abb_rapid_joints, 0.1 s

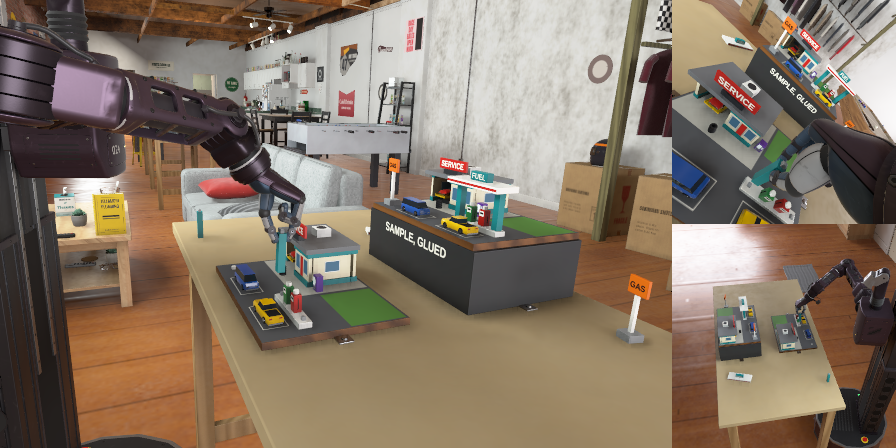R joints 112 80 -123 130 59 -51 48, 426 -252 973, 0 1 -100, 97 24 0, 3, tips 13 28 104, 13 49 105, 6 38 52, -9 35 47, -18 35 43. Torso joints 676. Base. Camera 384 -1007 1187, 16 96 -25, 99 -16 3
MoveAbsJ [112.2,80.0,-122.9,130.3,58.9,-50.7,47.5], vmax, fine, tool0;
g_MoveTo 2.7;
Set_thumb [12.8,28.3,103.8];
Set_index [13.2,49.0,105.2];
Set_middle [5.6,38.1,52.5];
Set_ring [-8.7,35.1,47.2];
Set_little [-18.2,34.7,42.6];
Set_torso [676.4];
Set_base [0.0,0.0,0.0];

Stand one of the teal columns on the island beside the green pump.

MoveAbsJ [109.4,80.0,-123.8,129.3,55.3,-48.3,48.7], vmax, fine, tool0;
g_MoveTo 0.0;
Set_thumb [13.9,38.7,100.4];
Set_index [14.8,38.7,101.6];
Set_middle [5.5,38.1,52.3];
Set_ring [-8.9,35.3,47.1];
Set_little [-17.8,34.7,42.4];
Set_base [0.1,0.0,0.0];
